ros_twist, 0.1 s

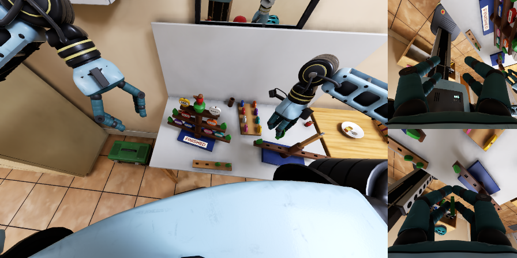R 278 -382 234, -23 7 -97, 25 -96 -13, 0, tips 19 -6 130, 19 7 130, -19 10 132, -19 -10 132. L 342 97 390, -37 -20 -91, 48 -88 0, 43, tips 19 29 131, 19 -30 131, -19 -30 131, -19 29 131. Base. Head -14 60. Camera 117 -17 661, 48 -12 -87, -24 -97 0

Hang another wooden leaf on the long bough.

right_twist: {linear: {x: 0.015, y: -0.239, z: 0.018}, angular: {x: -0.26, y: -0.08, z: -1.47}}
right_gripper: {position: 0.000}
right_thumb: {thumb_x: 0.000, thumb_y: 0.000, thumb_z: 0.000}
right_index: {index_x: 0.000, index_y: 0.000, index_z: 0.000}
right_middle: {middle_x: 0.000, middle_y: 0.000, middle_z: 0.000}
right_ring: {ring_x: 0.000, ring_y: 0.000, ring_z: 0.000}
left_twist: {linear: {x: 0.000, y: 0.000, z: 0.000}, angular: {x: 0.00, y: 0.00, z: 0.00}}
left_gripper: {position: 0.043}
left_thumb: {thumb_x: 0.000, thumb_y: 0.000, thumb_z: 0.000}
left_index: {index_x: 0.000, index_y: 0.000, index_z: 0.000}
left_middle: {middle_x: 0.000, middle_y: 0.000, middle_z: 0.000}
left_ring: {ring_x: 0.000, ring_y: 0.000, ring_z: 0.000}
cmd_vel: {linear: {x: 0.000, y: 0.000}, angular: {z: 0.00}}
head: {pan: 0.00, tilt: 0.00}
